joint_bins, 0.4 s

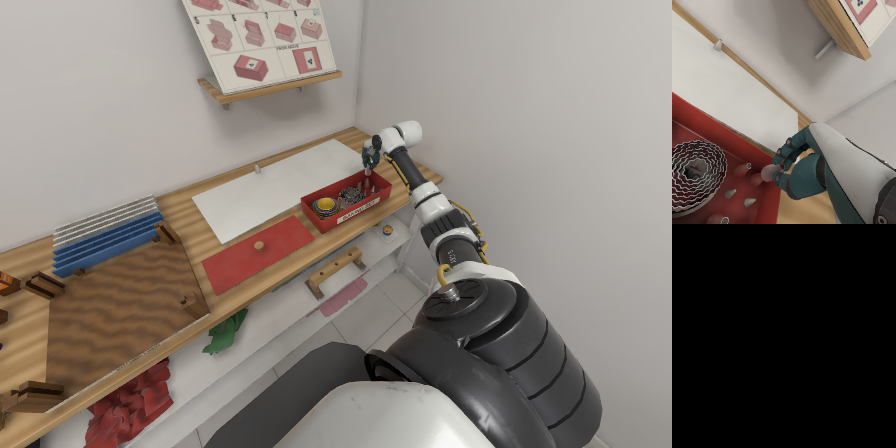R joints 30 51 74 46 -61 -8, 547 -613 128, 15 -12 -98, 98 -12 17, 5, tips 15 34 124, 25 55 126, 6 54 125, -10 42 60, -22 41 54. Torso joints 359. Base. Camera 68 -56 608, 51 -43 -75, -63 -78 2

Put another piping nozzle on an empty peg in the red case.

121 132 121 130 132 138 0 128 128 128 128 128 128 128 128 128 128 128 128 128 128 128 128 128 128 128
